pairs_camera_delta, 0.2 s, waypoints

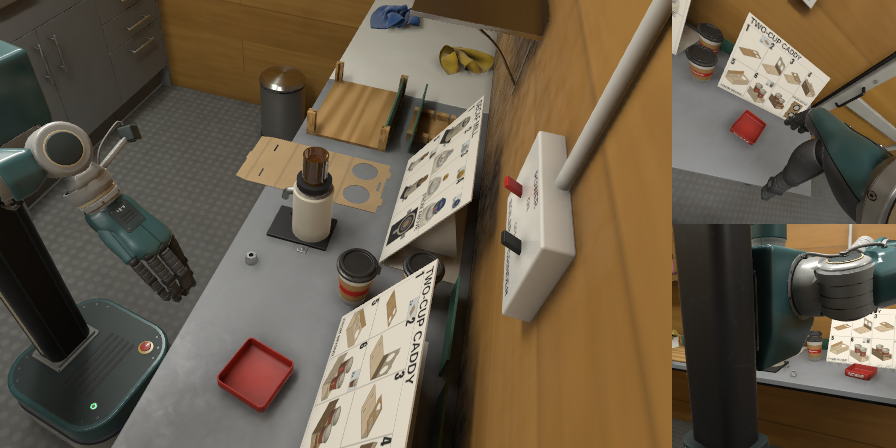R -278 68 761, -8 69 72, 89 38 -26, 96, tips 15 -12 123, 21 106 124, 4 106 125, -13 107 122, -28 104 102. Base. Camera 912, 8 -69 -72

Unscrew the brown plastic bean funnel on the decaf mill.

position x=-1 y=+0 z=-1 | base forward=+10 left=+16 turn_left=+1.0
